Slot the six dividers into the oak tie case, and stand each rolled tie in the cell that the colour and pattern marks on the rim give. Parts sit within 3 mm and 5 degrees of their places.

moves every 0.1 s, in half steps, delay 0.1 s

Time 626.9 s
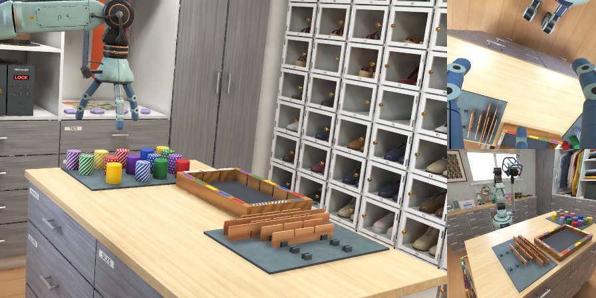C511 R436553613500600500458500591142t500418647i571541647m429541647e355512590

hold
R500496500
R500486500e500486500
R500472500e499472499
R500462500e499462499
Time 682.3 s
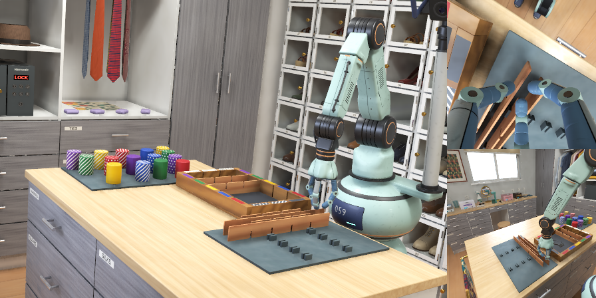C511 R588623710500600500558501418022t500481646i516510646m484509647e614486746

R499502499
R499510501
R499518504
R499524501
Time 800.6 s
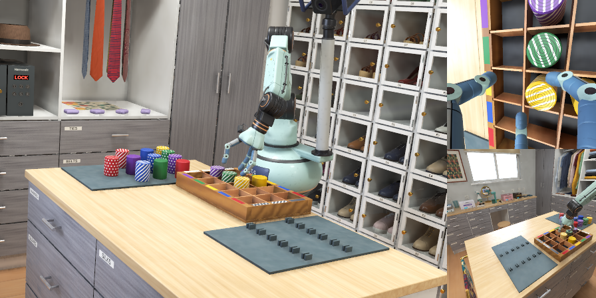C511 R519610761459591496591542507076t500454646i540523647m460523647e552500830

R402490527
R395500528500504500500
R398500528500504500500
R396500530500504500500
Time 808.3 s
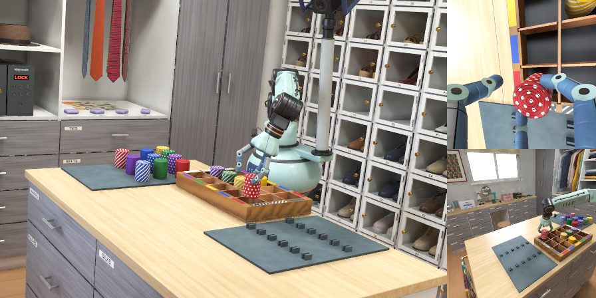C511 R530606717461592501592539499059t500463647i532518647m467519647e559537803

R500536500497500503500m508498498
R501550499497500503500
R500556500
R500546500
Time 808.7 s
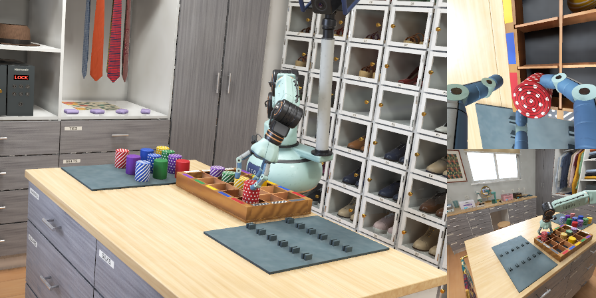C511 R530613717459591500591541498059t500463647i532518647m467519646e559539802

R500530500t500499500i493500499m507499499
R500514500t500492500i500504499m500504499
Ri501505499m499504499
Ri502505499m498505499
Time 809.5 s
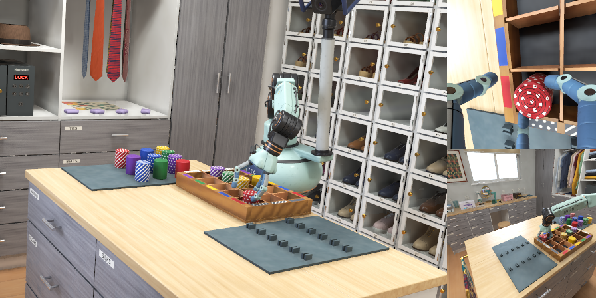C511 R530620717459591500591541498072t500455647i536524646m464524646e559541801

hold
Ri501499500m499499500
hold
Rt500501500i499499500m501499500
R500482500t500505500i496497500m504497500
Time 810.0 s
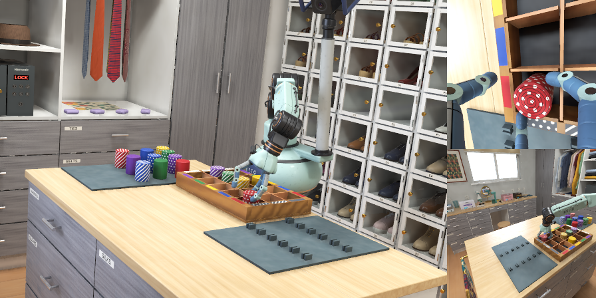C511 R530620717459591500591541498075t500454647i539523647m461523646e559541801

R500454500
R484440515500502500500t500502500i498499500m502499500
R459446538500504497500t500505499i493496499m507496499
R437464556500506494500t500501500i499500500m501500500
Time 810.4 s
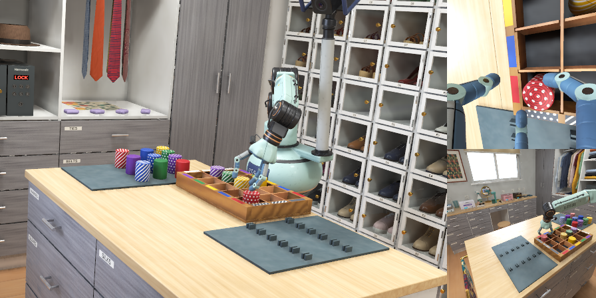C511 R527611719459591500591541497067t500459647i536521647m464521646e558536803

R423482568498506493500t500505499i495497499m505497499
R417496573500508492500t500499500i502501500m498501500
R418500574500508492500
R419500573500508492500m498501501
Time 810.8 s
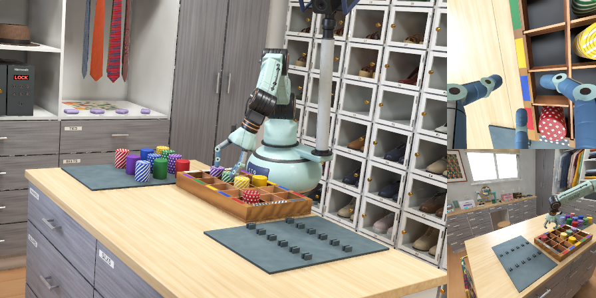C511 R511607734465594501593535492060t500461646i533519646m467519646e548520813

R418498574500508492500
R417498576498508490500
R417498576498508493500
R418500574498508493500
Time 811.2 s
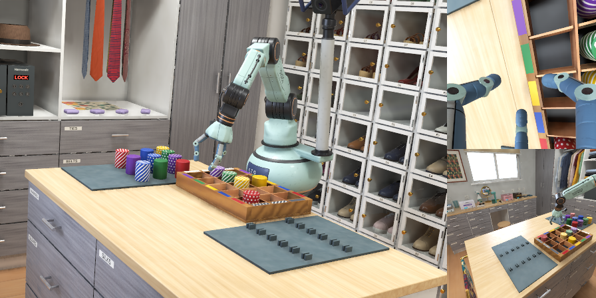C511 R493607751471596501595529486064t500460646i535520646m466520647e538511823

R418500571500508492500
R418500571500508492500
R418500574500508492500
R418500574498508493500
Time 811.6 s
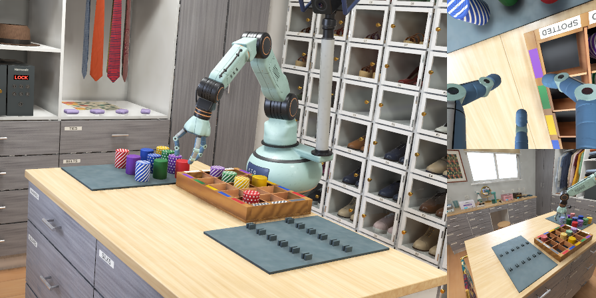C511 R475607767477597502595523480064t500460646i535520646m466520647e529507832

R417498573498508493500
R417500573500508492500
R419500573500508492500
R417500576498508493500
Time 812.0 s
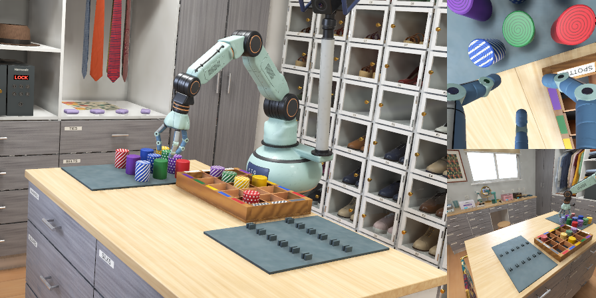C511 R457607784484599502595516474064t500460646i535520646m466520647e520506839

R418500574498508493500
R417500573498508493500
R415500574500508492500
R418500574501508493500
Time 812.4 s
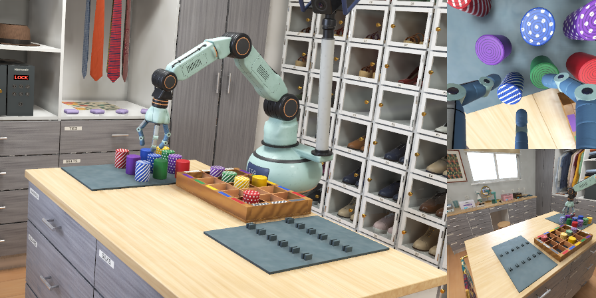C511 R438607800490599501594510468064t500460646i535520646m466520647e510509846

R418502574500508494500
R418500574498508493500
R418500574498508493500
R422508570498508493500
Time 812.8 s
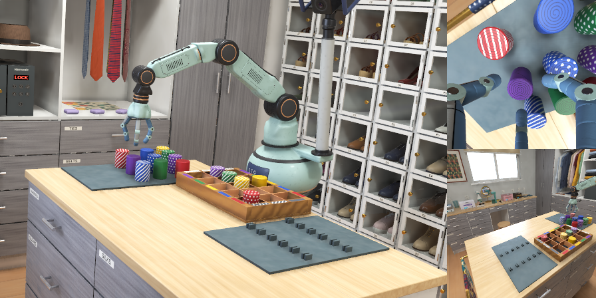C511 R420607817496600501593504462064t500460646i535520646m466520647e498517853

R434518556500506494500
R455528540500504497500
R480538519
R496532504
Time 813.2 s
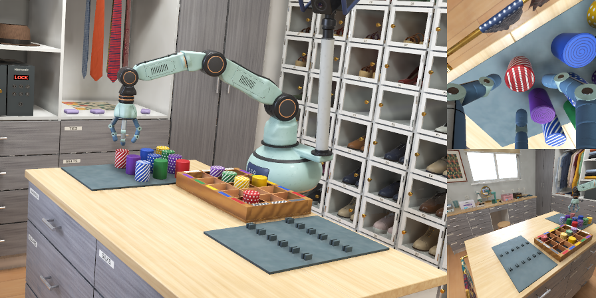C511 R408612828500600500591500459064t500460646i535520646m466520647e488530858

hold
hold
R500500500
hold
R499510499
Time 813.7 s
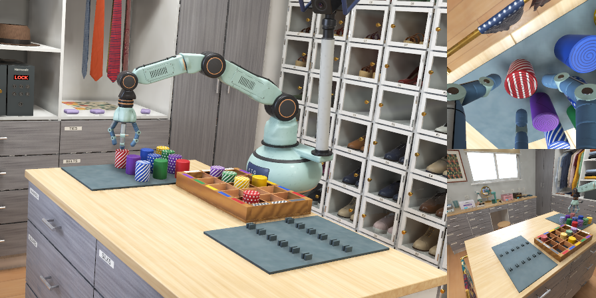C511 R408615828500600500591500459064t500460646i535520646m466520647e487531858

R499524499
R500534500
R500536500
R500526500
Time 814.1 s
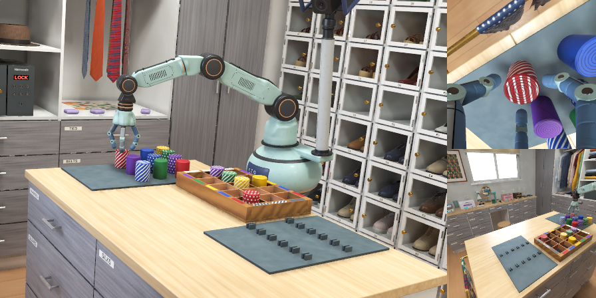C511 R408619828500600500591500459064t500460646i535520646m466520647e486533858

R500510500
hold
R500500500t500501501i500500501m501499500
Rt500504501i496498501m505497500
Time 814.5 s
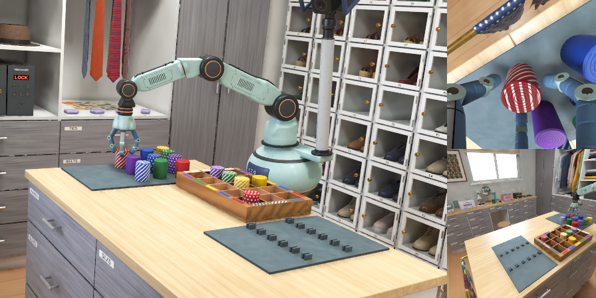C511 R408623828499600500591501459064t500460646i535520646m466520647e486535857

Rt500505500i496498500
Rt500506500i495497500m505497500
Rt500506500i495497500m505497500
Rt500506500m505497500
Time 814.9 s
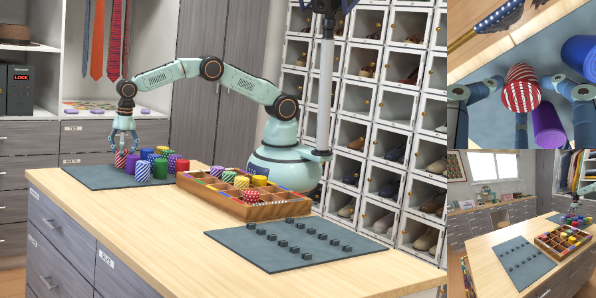C511 R408623828499600500591501459053t500466647i531518647m470517647e486535857

Rt500501500i495497500m501500500
Rt500507498i492495497m508495497
Rt500516494i480489492m520488491
Rt500525489i471483485m530483484
Rt500525489i471483484m530483484
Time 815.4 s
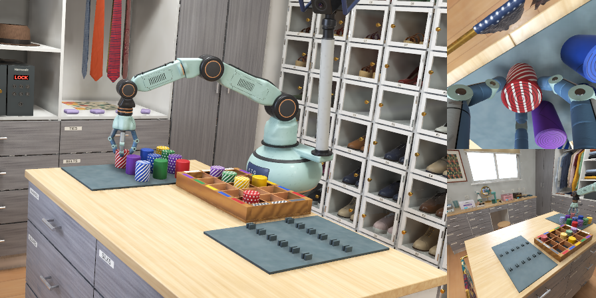C511 R408623828499600500591501459048t500468647i528516647m472516646e486535857

hold
Rm529482484
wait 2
R500472500
R500440500
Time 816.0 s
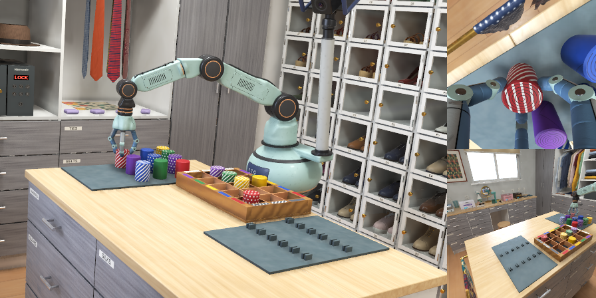C511 R408623828499600500591501459047t500469646i528517646m473516646e486535857

R500414500
R506406497
R532424477
R559456457
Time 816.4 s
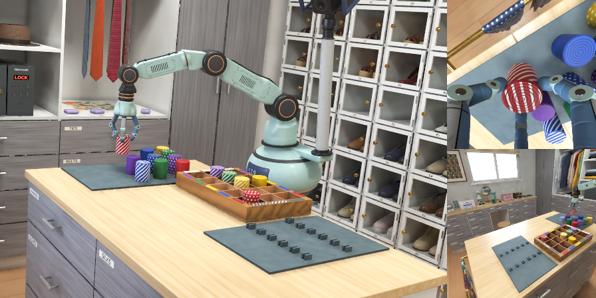C511 R408606828499600500591501459047t500469646i528517646m472515646e488528858

R578480444
R587494441m530484484
R588498440
R590500438
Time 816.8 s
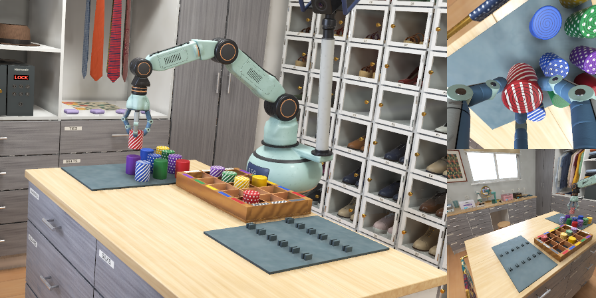C511 R424600817499600500591501459047t500469646i528517646m472515646e499515855

R591500437
R588500437
R587500438i471482484m531485484
R590498438
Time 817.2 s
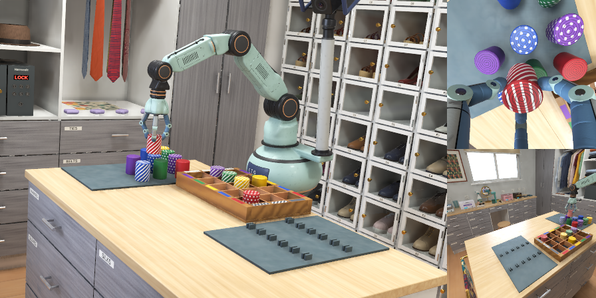C511 R444600803499600500591501459047t500470646i528517646m472515646e510507850

R590498438
R587500438
R587500438
R590500438
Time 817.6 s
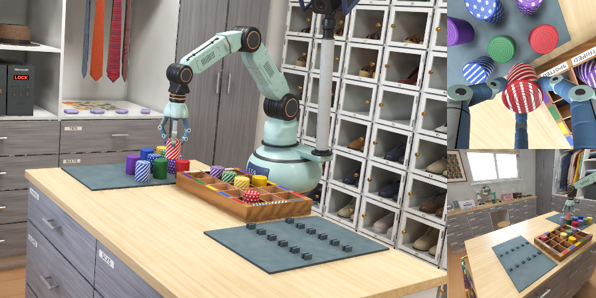C511 R463600789499600500591501459047t500470646i528517646m473515646e519502845

R591500437
R588498437
R588500437
R588500440
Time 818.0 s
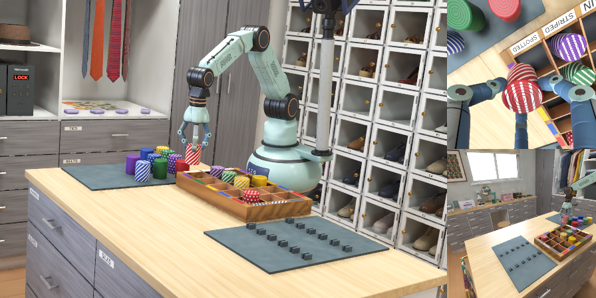C511 R483600775499600500591501459047t500470646i528517646m473515646e528501840

R588500440
R590500438
R587500438
R587500438
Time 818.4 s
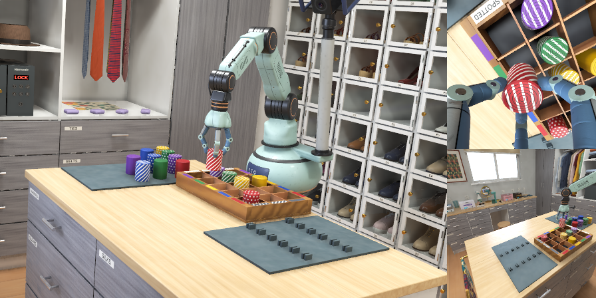C511 R503600761499600500591501459047t500470646i528517646m473516646e535502833

R588500437
R587500438
R590500438
R590500438t500522491i471481484m531486484
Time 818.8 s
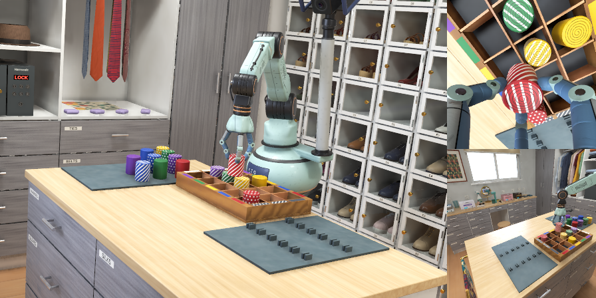C511 R522600748499600500591501459047t500470646i528517646m473516646e543506826

R588500437
R585502440
R573512450
R558524461
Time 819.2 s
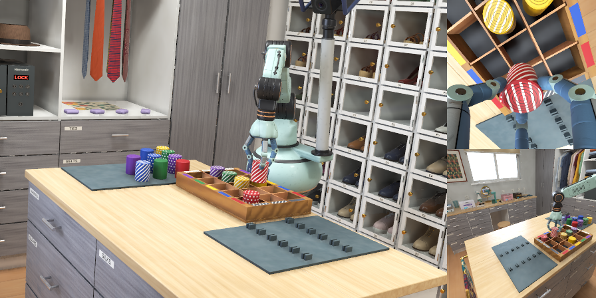C511 R542600734499600500591501459047t500470646i529516646m474516646e552514817

R532534477
R511538491
R499524499
R499508501
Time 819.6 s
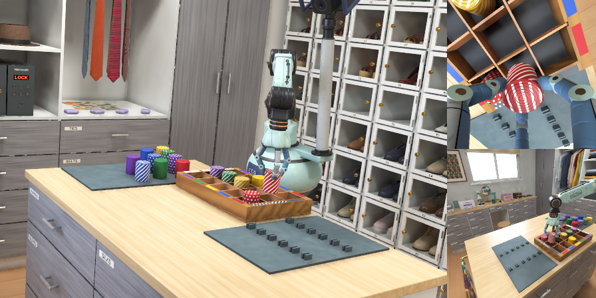C511 R550607728499600500591501459047t500470646i529516646m474516646e555520811

Ri470483484m530485485
hold
R500504500
R499524499501500499500
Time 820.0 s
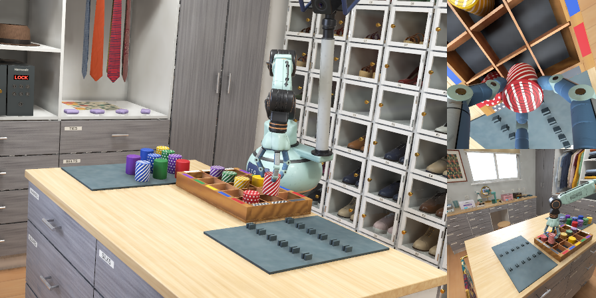C511 R550608728500600500591500459047t500470646i529516646m474516646e555520811

R497544497
R497554497
R499556499
R500542500
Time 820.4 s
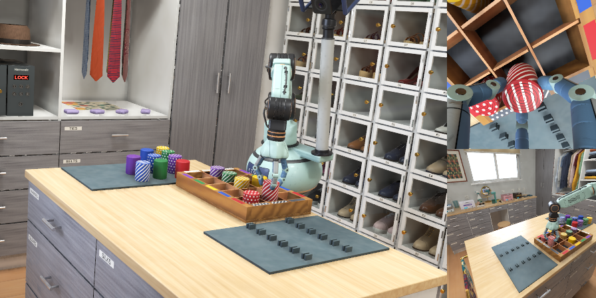C511 R549616728500600501591500459047t500470646i529516646m474516646e555524809

R501526501t500517494i476487489m523488490
R500510500t500506499i491495498m508496498
Rt500499500i501500500m499500500
Rt500497500i502501500m497502500
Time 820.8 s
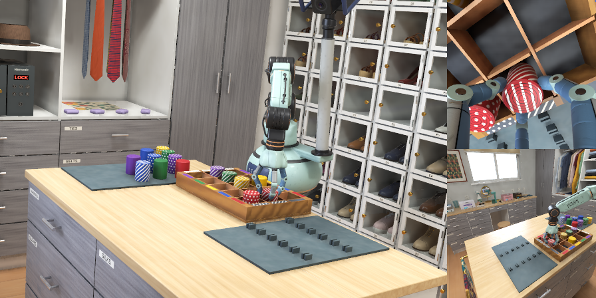C511 R549622728500600500591500459048t500469646i530517647m473516646e555527808

Rt500495500i504502500m496502500
Rt500493500i504503500m494503500
Rt500495500
Ri501501500m497501500
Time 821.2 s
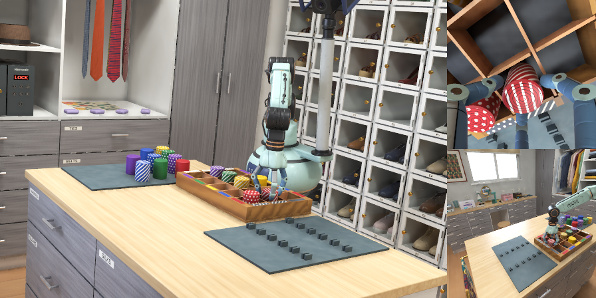C511 R549623728500600500591500459059t500463646i534519647m468519646e555527808

hold
hold
R500472500t500499500m499500500
R497446503
R480440522
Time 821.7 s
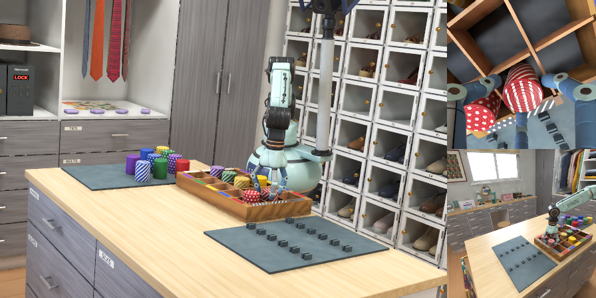C511 R549620728500600500591500459062t500461646i534520647m466519646e555526808

R458448543
R440468559
R431490569
R425498575
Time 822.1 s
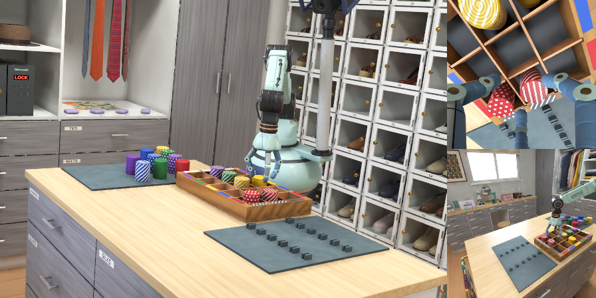C511 R541610736500600500591500459063t500460646i534520647m466520646e551515816

R425500575
R425500575
R427500574
R427500574
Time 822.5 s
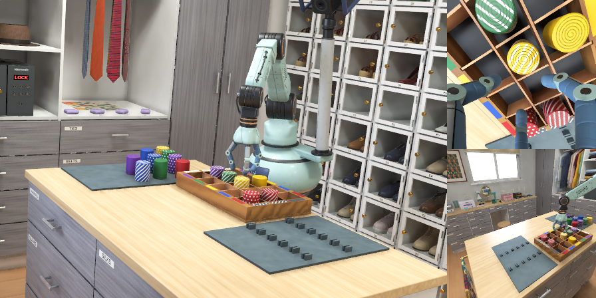C511 R525610753501600500591499459063t500460646i534520647m466520646e543505826

R425500575
R427498574
R428500575
R427500574
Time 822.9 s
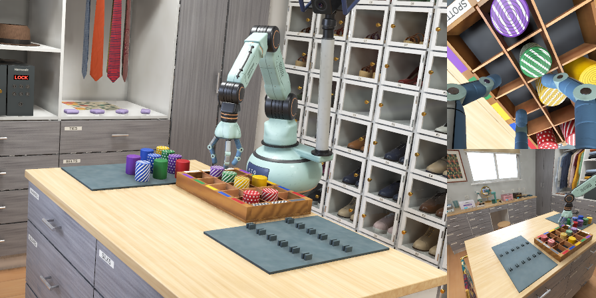C511 R508610769501600500591499459063t500460646i534520647m466520646e537499836

R425500575
R427500574
R427500574
R427500574
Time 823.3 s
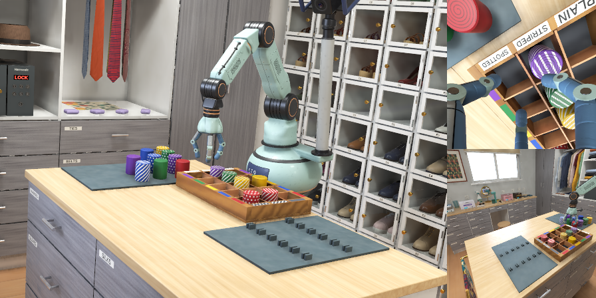C511 R492610786501600500591499459063t500460646i534520647m466520646e531496844

R427500574
R431504569
R437510562
R459522541
